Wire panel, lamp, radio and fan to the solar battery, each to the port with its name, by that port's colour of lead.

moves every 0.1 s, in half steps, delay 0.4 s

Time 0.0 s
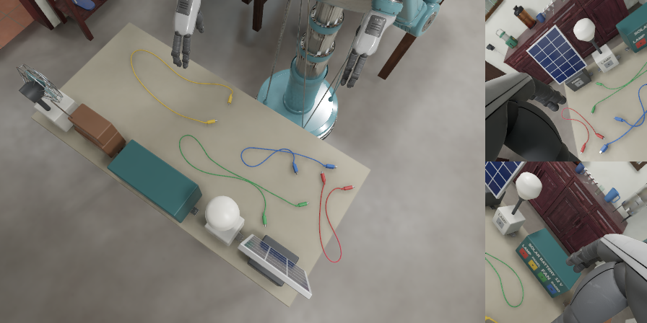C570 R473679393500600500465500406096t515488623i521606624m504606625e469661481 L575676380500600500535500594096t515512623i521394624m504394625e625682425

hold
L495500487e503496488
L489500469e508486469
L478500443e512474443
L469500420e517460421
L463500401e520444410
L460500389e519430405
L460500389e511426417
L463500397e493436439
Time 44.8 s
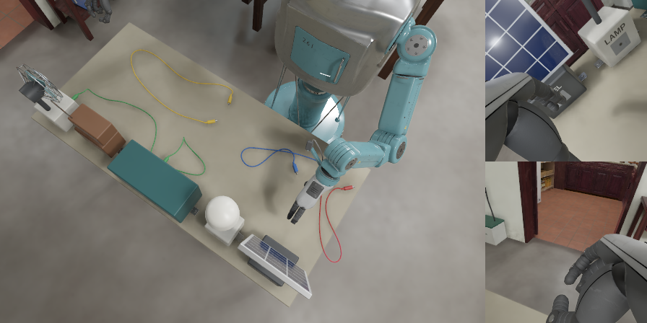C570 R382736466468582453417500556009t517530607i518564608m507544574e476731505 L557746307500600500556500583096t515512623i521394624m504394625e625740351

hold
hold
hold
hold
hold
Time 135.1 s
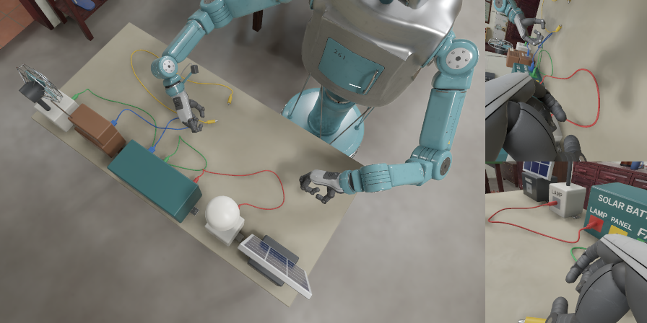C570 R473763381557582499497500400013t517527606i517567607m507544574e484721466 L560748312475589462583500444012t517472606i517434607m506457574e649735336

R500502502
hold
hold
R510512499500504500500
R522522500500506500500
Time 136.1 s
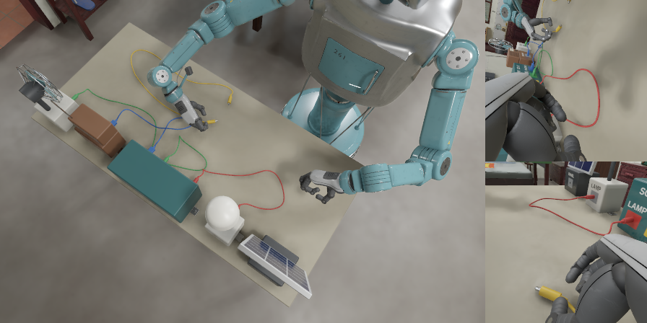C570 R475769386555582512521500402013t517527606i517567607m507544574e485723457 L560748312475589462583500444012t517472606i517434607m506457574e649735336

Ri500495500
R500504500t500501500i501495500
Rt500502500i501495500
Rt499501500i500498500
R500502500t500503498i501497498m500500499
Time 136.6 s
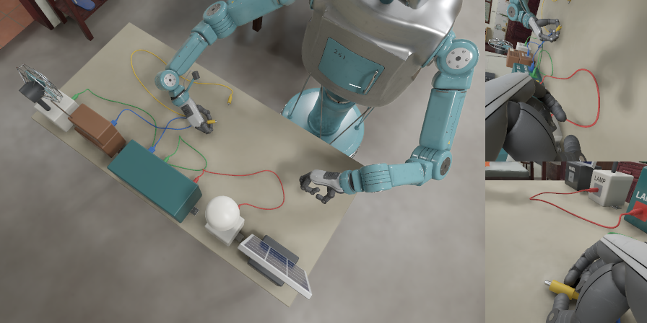C570 R479775386555582511519500402005t518532606i518560608m507544574e487726459 L560748312475589462583500444012t517472606i517434607m506457574e649735336

R500492500t500508495i501493495m500500497
R500480500t501512494i502489494
R500464500t500507497i501493496m500500497
R500458500t501502499i501496498m500500497
R500462500m500500497
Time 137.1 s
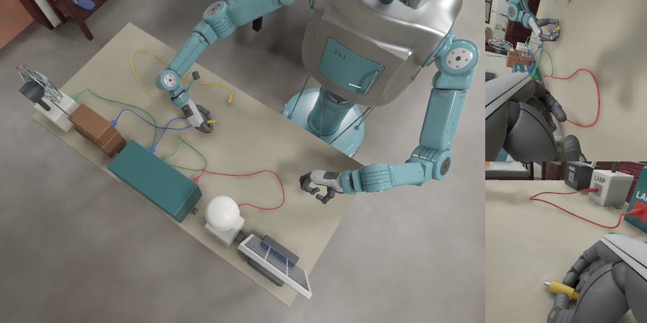C570 R479775385555582511519500402001t518534605i519557607m507544573e487726459 L560748312475589462583500444012t517472606i517434607m506457574e649735336

R500472500m500500497
R500486500t500502499m500500497
R500496500
Rm500500497
hold
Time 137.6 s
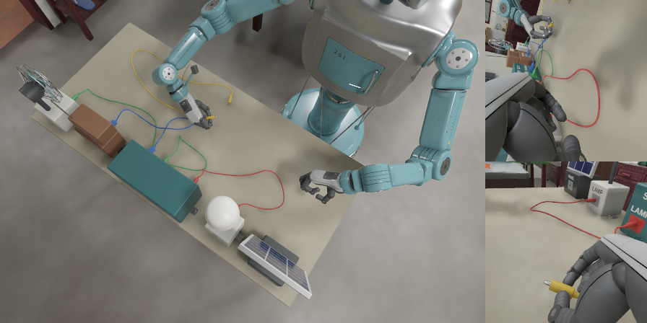C570 R479766385555583511519500402001t519534605i519557607m507544568e485723461 L560748312475589462583500444012t517472606i517434607m506457574e649735336

R500500500500502500500
R496496496500512500500m500501498
R493492489500522500500
R492488483500536498500e496492534
R489484477500548498500
R487482472500556500500
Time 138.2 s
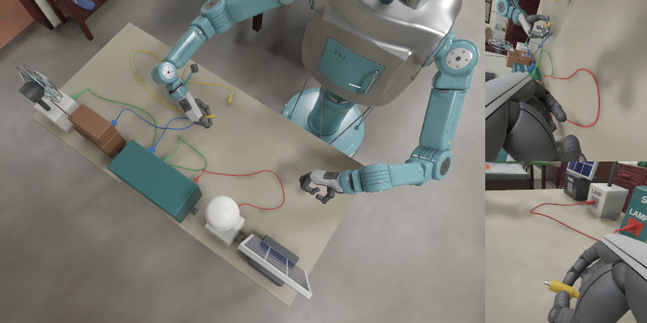C570 R479765385556582511519500402001t518534606i519557607m507544564e485723462 L560748312475589462583500444012t517472606i517434607m506457574e649735336

R487480470500560500500
R487480468502562500500t500503498
R487482468502562500500t500504498i501494497
R487484468502562500500t500506497i501493496
R489486469500562498500t500507497i501492495
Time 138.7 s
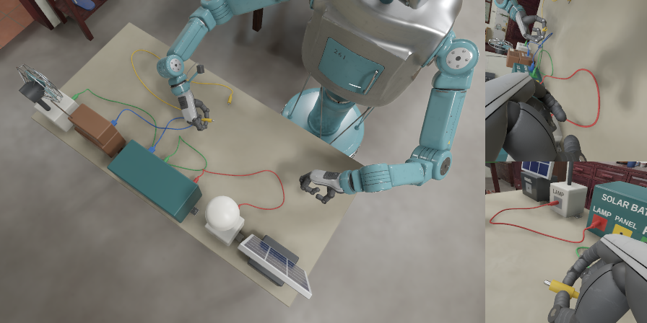C570 R476761379556582488478501402002t518534606i519557607m507545563e484721473 L560748312475589462583500444012t517472606i517434607m506457574e649735336

R488490466500562500500t501508496i502491494
R488496464502562500500t501509496i502490494
R486500462502564500500t501509495
R486502462502564502500t501511495i502488494
R486506462502564502500
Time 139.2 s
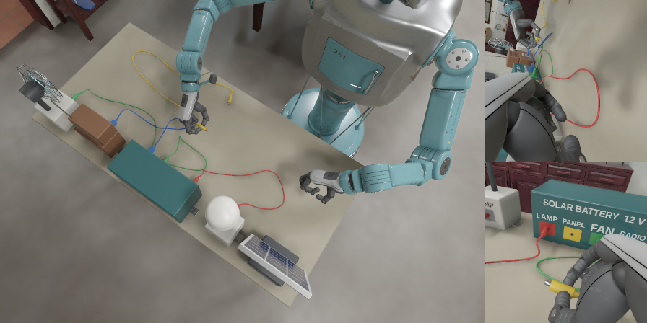C570 R472757369541583462429503429001t518535605i519557607m507545563e484718476 L560748312475589462583500444012t517472606i517434607m506457574e649735336

R486510460502564502500
R486516460502564502500
R487518458502564502500e534528399
R487520458504562500500
R485522456504562500500
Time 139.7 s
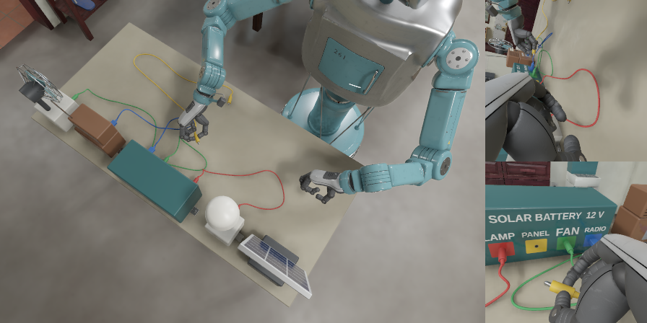C570 R468757360517584448404503473001t518535606i519556607m507545563e487727465 L560748312475589462583500444012t517472606i517434607m506457574e649735336

R480524449504556502500
R474526445504546502500
R475524451504532502500
R480520462502520500500
R486512480500510500500
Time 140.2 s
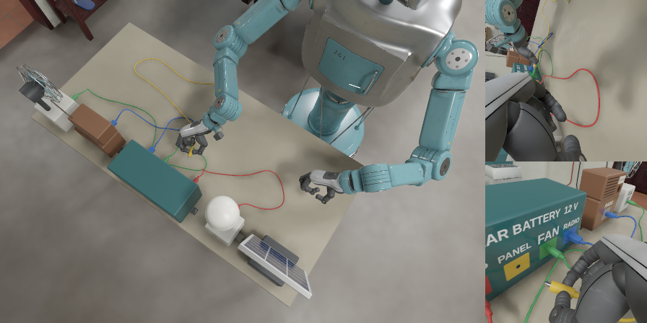C570 R463762349486584448405502530001t517535606i519556608m507545563e497734438 L559748311475589462583500444012t517472606i517434607m506457574e649735336

hold
Rt502510496i502489494
Rt501506498i501493496
Rt501504499i501494497
R500502498502508500500t501505498
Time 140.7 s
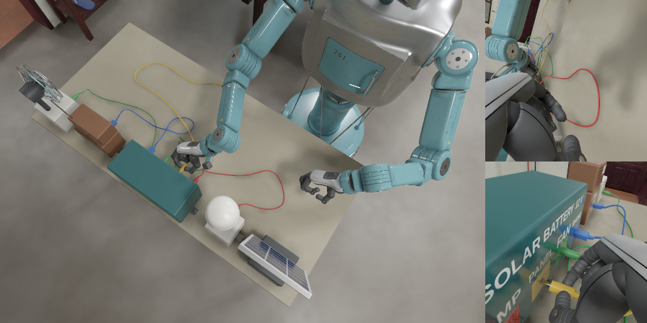C570 R457767338472585456416500554001t517535606i519556608m507545563e507728417 L560748311475589462583500444012t517472606i517434607m506457574e649735336

R500502496502514500500
R499500494
R496500496
R496498496500502500500
R497498494
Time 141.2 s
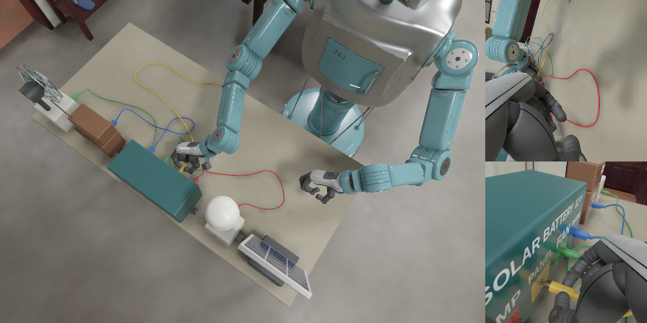C570 R457767338471585457417500556002t518534606i519556608m507545563e508728416 L559748312475589462583500444012t517472606i517434607m506457574e649735336

R497500494500502500500i501494496
R495500491500504500500t502507497i501493495
R493500489t503508497i502491495
R493498487498504502500t503509496i502490495
R493500487498504500500t503510495i502489494
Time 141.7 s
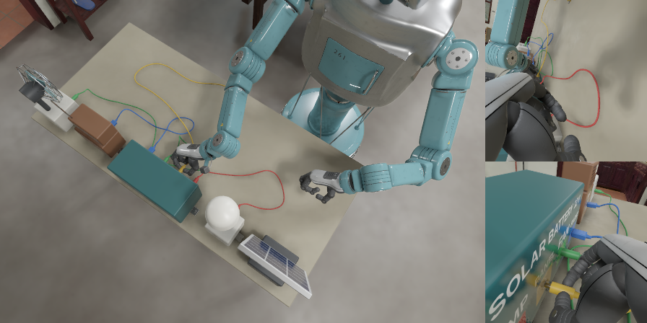C570 R456767337469585459420500560001t517534606i519556608m507545563e510725412 L560748312475589462583500444012t517472606i517434607m506457574e649735336

R493500487500504500500t504512495i502488493
hold
R500500498500498500500
Rt503512494
hold
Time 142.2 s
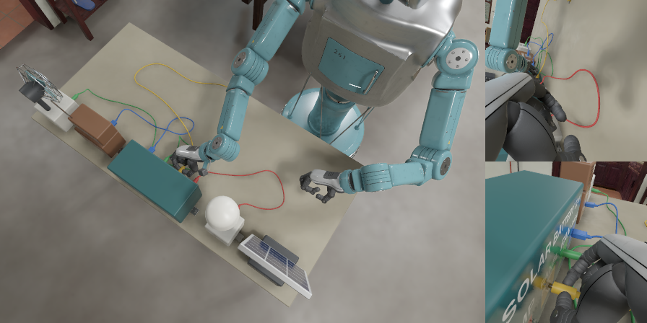C570 R455767336467585460423500563001t516535605i519557607m507545563e512722408 L560747312475589462583500444012t517472606i517434607m506457574e649735336

R500498496
hold
hold
R502496496500498502500t502508496i498490494
Rt501502499i499497499
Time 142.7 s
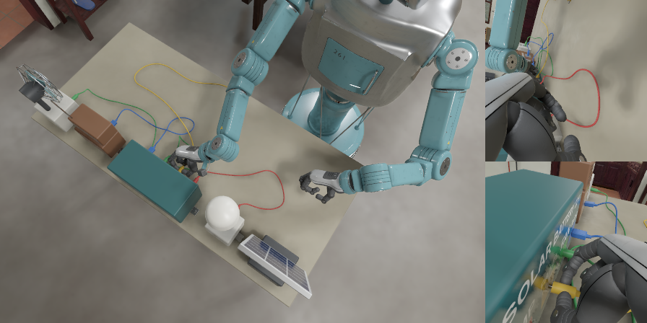C570 R455767336467585460423500563001t516535606i522557608m507545563e512723409 L560748312475589462583500444012t517472606i517434607m506457574e649735336

R504498498500498500500t500499500i501500500
R504500502500498500500t500498500i503501500
R504502504498494502500t500498500i502502500
R507504509496490504500t500497500i501502500
R509504513494490503500t500495501i499507500m500499504
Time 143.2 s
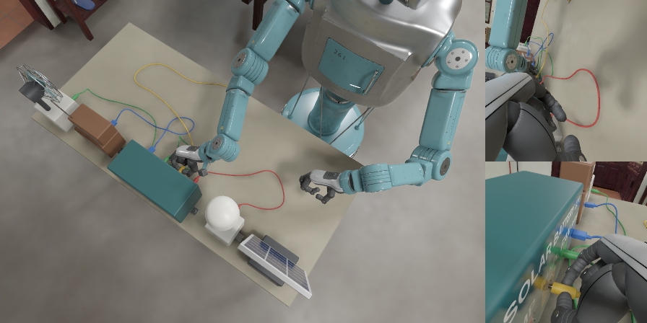C570 R455767336466585460422499563001t516535606i519557608m507545563e512723409 L560748312475589462583500444012t517472606i517434607m506457574e649735336

R511506513494490503500t501497500i497506499m500498507
R509504511496492504500i497504499m500498507
R505502507498496502500i498501500m499500506
Rt501500500i498500500m499501505
hold
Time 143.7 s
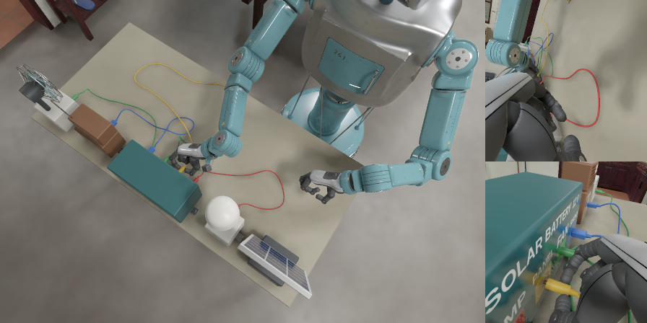C570 R457767338467583455419500558007t516531606i523561608m507544563e509729416 L560748312475589462583500444012t517472606i517434607m506457574e649735336

hold
Rt501505500i500495500m500500501
R500498502i500495500
Rt500504500i500495500
Ri500495500
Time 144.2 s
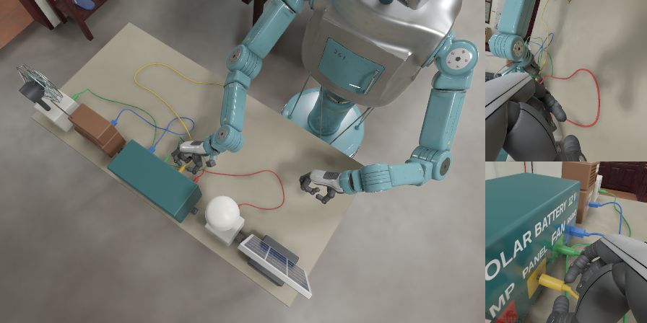C570 R458768339468582452417500555010t517529606i518565608m506544574e507732420 L560748312475589462583500444012t517472606i517434607m506457574e649735336

Ri500495500
Rt500502500i501495500
R498500498t500503500i500500499
R496498496t500503500i500501499
R497496492t500499500i500499500
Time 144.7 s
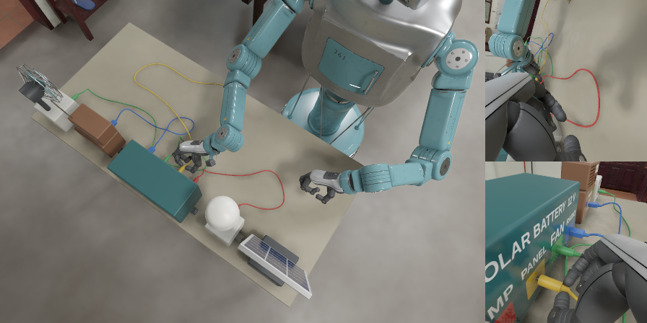C570 R458767339468582452417500555002t518534606i518559608m506543574e507732420 L560748312475589462583500444012t517472606i517434607m506457574e649735336

R495496491500502500500t501503497i501493497m500500499
R495498489t502508494i502488494m500500497
R495498487498502500500
R494498485498502502500t502510495i502489494m500500497
R492496483500502502500t502511495i502488494m500500497
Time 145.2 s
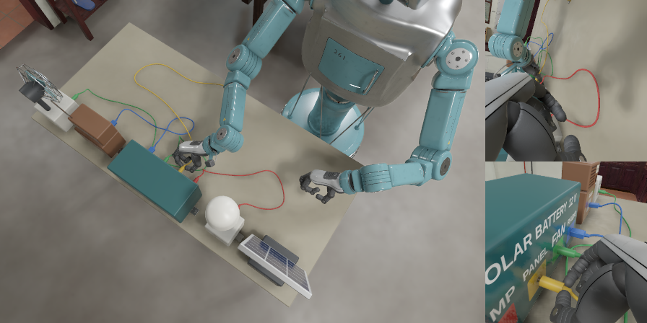C570 R458767339468582452417500556000t517536606i519558608m506544574e507731419 L560748312475589462583500444012t517472606i517434607m506457574e649735336

R490496481500502500500t503511495m500500497
R490496481500502500500t504512494i502487493m500500497
R492496479498502500500
R494496481t506512494i499486491m500500497
R492498483
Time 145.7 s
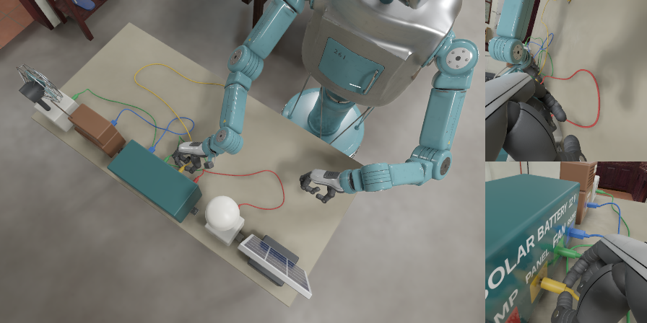C570 R457767338466582453419499558000t515535605i520556607m506544570e509730417 L560747312475589462583500444012t517472606i517434607m506457574e649735336

R490498481t507513494i503485491m500501498
hold
R490496481t508513494i503484490m500501498
hold
R498504498500500500500
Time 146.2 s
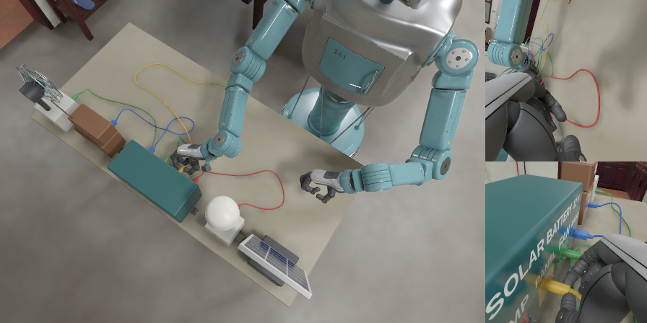C570 R456767336466582454420500560000t511537604i519556608m506544566e510727414 L560747312475589462583500444012t517472606i517434607m506457574e649735336

hold
hold
hold
hold
hold
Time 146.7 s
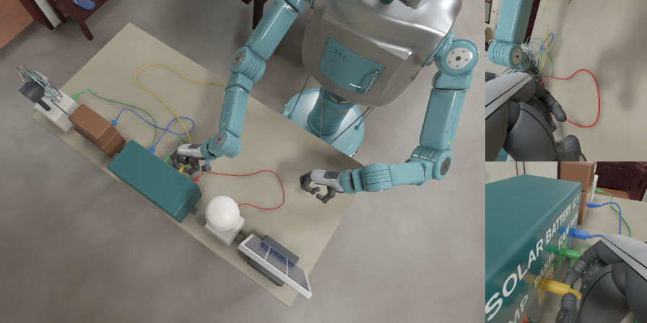C570 R456767337465581454420500560000t512537604i519556607m506545563e510728414 L560747312475589462583500444012t517472606i517434607m506457574e649735336

R498502496t506513494i503486491m500500499
Rt503506498i501493497
R500502498t500499500i500499500m500500501
Ri500501500m500500501
R500504500t500498500i500501499
Rt500497500i500501499
Rt500495502i500503500
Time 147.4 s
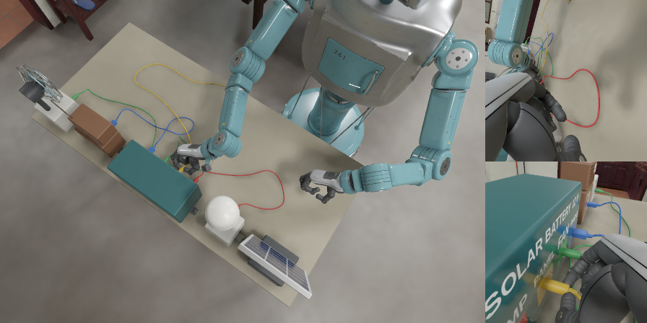C570 R456767337465582454420500560000t512537604i519556608m506545563e510728414 L560748312475589462583500444012t517472606i517434607m506457574e649735336

Rt502491503i499509500m500499505
Rt504493502i499509500m500500506
Rt504497501i499505500m500500506
R500496500t504500500m500500505
R507484509m500499505
R511468523
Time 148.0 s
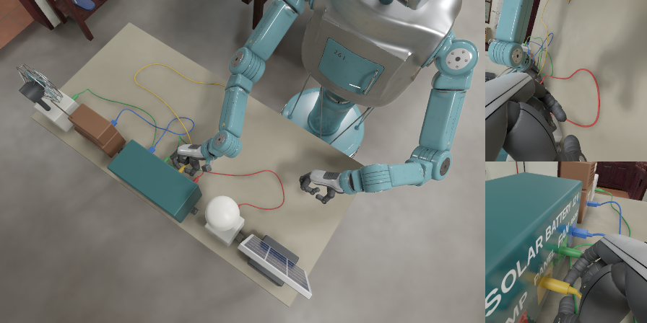C570 R456768337466582454420500560010t512528606i518564608m506544566e510728414 L560748311475589462583500444012t517472606i517434607m506457574e649735336

R501456542
R485454563
R457462580500498500500
R435472591e444502586
R425476596502498498500
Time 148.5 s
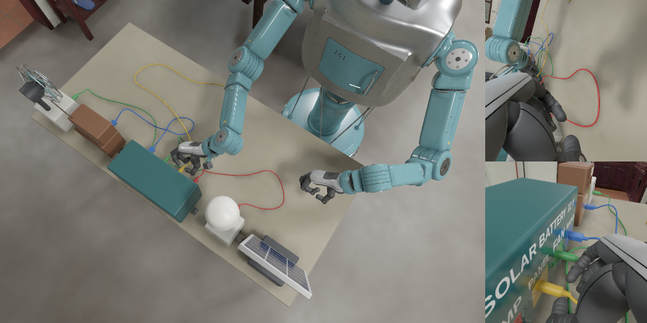C570 R457763340465582454420500560013t517527606i517567608m506543574e506731420 L560748311475589462583500444012t517472606i517434607m506457574e649735336

R423478596502496498500
R423478594
R423478594500498500500e464482587
R430478587500498500500e469478581
R439482578500498500500e478478570
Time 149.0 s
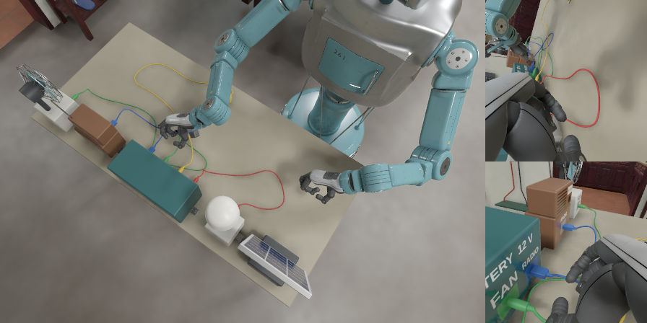C570 R443754363467582454419500559013t517527606i517567608m506543574e493731442 L559748312475589462583500444012t517472606i517434607m506457574e649735336

R453486559
R467490541
R484496518
hold
R500500500
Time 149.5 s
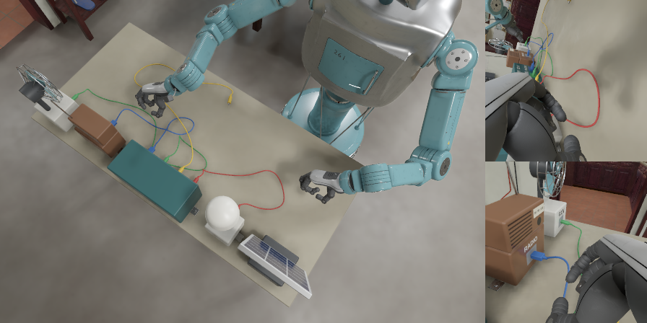C570 R425749385468582453418500557013t517527606i517567608m506543574e486726461 L559748311475589462583500444012t517472606i517434607m506457574e649735336

hold
hold
B501506500
B503516500
B505528500
B507538500
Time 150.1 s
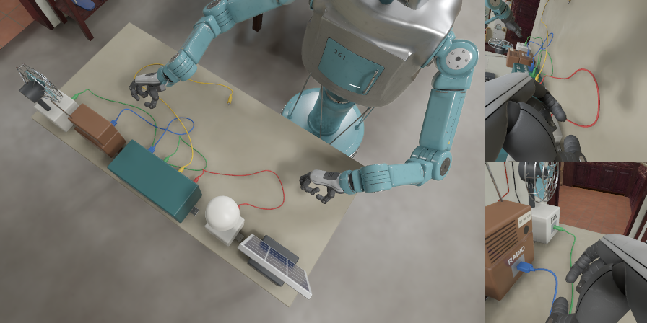C570 R422748389468582453418500557013t517527606i517567608m506543574e486726463 L560748312475589462583500444012t517472606i517434607m506457574e649735336

B509547499
B511554499
B512558500
B512561500
B512562499
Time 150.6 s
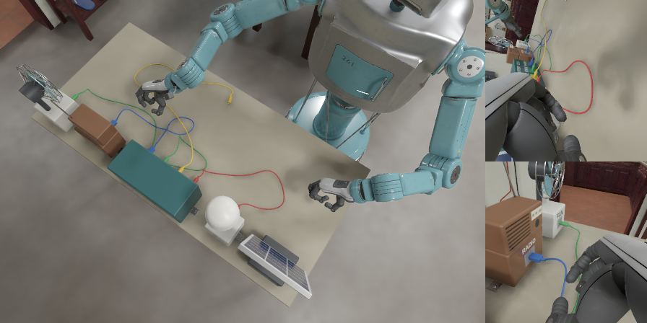C570 R432748379468582453418500557013t517527606i517567608m506543574e498726451 L569748302475589462583499444012t517472606i517434607m506457574e661735323

B512560499
B511556500
B510551500
B509543500
B507534499
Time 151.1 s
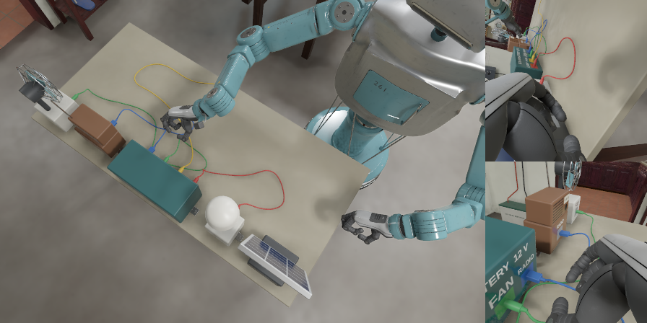C570 R454748358468582453418500557013t517527606i517567608m506543574e518726432 L591748280475589462582500443012t517472606i517434607m506457574e680735304

B504524499
B502513500
hold
hold
hold
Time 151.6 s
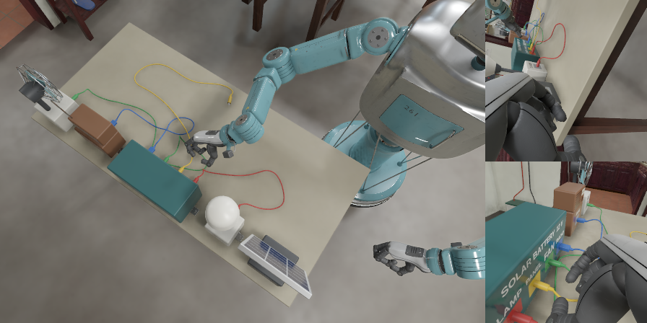C570 R473748338467582453418500557013t517527606i517567608m506543574e537726412 L610748260474589463582500443012t517472606i517434607m506457574e699735284

hold
hold
hold
R506500521500496500500
R511500544500494500500
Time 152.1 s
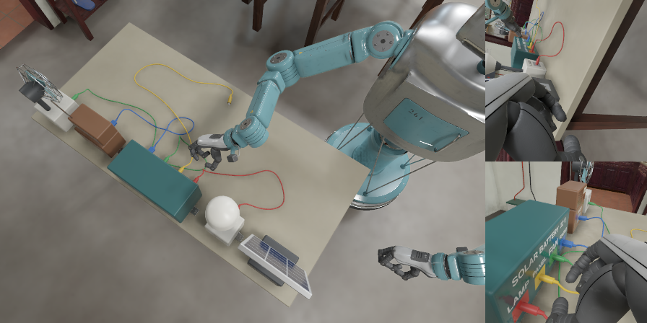C570 R475748336468582453418500557013t517527606i517567608m506543574e539726410 L612748258475589463582500443012t517472606i517434607m506457574e701735282

R518502572500490500500
R522504589500486500500
R523506585500486500500e507444619
R520506573500488500500e503418601
R518506568500490498500e498378586
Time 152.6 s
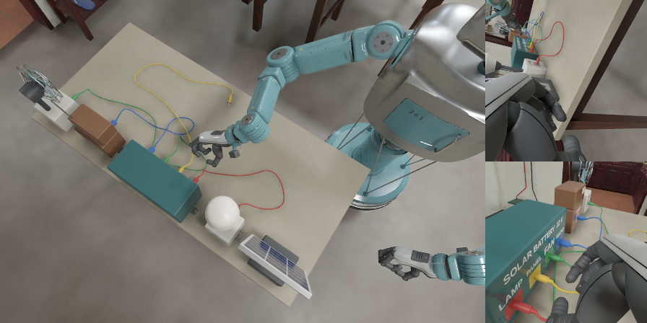C570 R477748342469582452416500554013t517527606i517567608m506543574e539724421 L612748258475589463582500443012t517472606i517434607m506457574e701735282

R517506562500490498500e493332560
R518510554500490498500e494316521
R516510554500492498500
R516512552500492498500
R512508558500492500500
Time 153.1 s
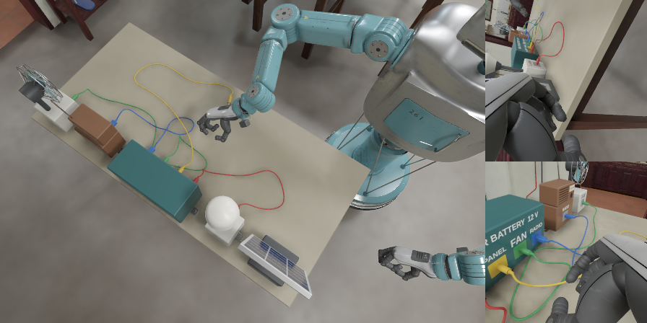C570 R482749362473582449411500546013t517527606i517567608m506543574e540707444 L612748258475589463582500443012t517472606i517434607m506457574e701735282

R517516578500488500500
R525526601502484500500
R528532608502484500500
R527536600500486498500
R524538591500486498500
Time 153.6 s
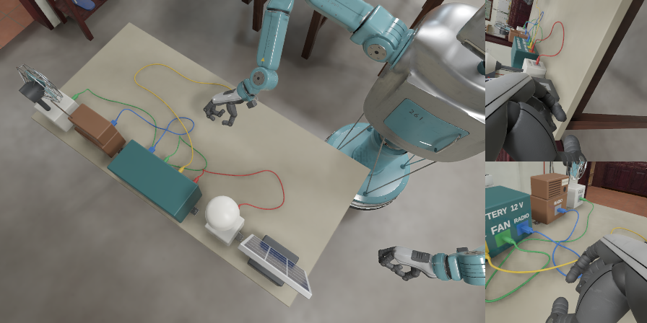C570 R486752376478582447407500538013t517527606i517567608m506543574e542671446 L612748258475589463582500443012t517472606i517434607m506457574e701735282

R524542589500486500500
R523540581502488500500
R520532559500492498500
R510520535500496498500
R504508517
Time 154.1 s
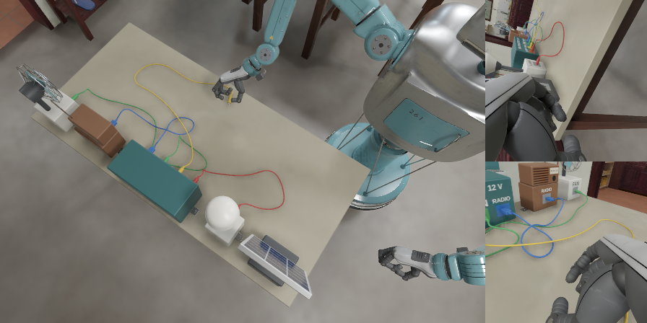C570 R494761404487582444403500523013t517527606i517567608m506543574e556671464 L612748258475589463582500443012t517472606i517434607m506457574e701735282

hold
R500500500
hold
R496504496e500510502
R493514487e492522499
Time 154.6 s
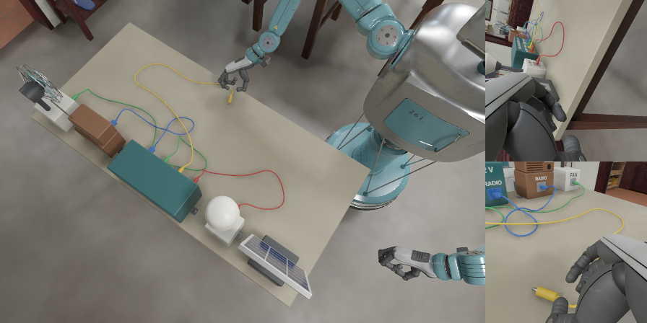C570 R497767415490582443402500518013t517527606i517567608m506543574e563676471 L612748258475589463582500443012t517472606i517434607m506457574e701735282

R490524479e485530494
R487530476e479532490
R488530481t501505500i501495500e481532490
R491528487e487528492
R497522492t500504500i500495500
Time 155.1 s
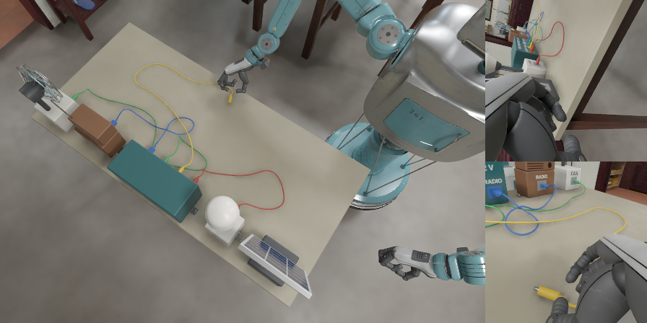C570 R496769412490582443402500518013t517527606i517567608m506543574e561680471 L612748258475589462582500443012t517472606i517434607m506457574e701735282

Rt500502500i500495500
Ri500495500
Rt500502500
Rt500503500i501495500
Rt500500499i500499500
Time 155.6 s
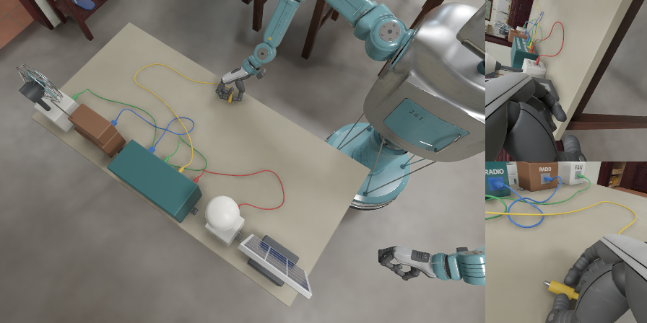C570 R494775409490582443402500518005t518532606i518561608m506543574e558686469 L612748258475589463582500443012t517472606i517434607m506457574e701735282

R500498498500500500500t500505497i501495497m500500498
R500488498t501510495i502491495m500500497
R500472500i502491494m500500497e513486510
R502460502t500505498i500495497m500500497e515480510
R500460500t500503499i500497498m500500497e519478512
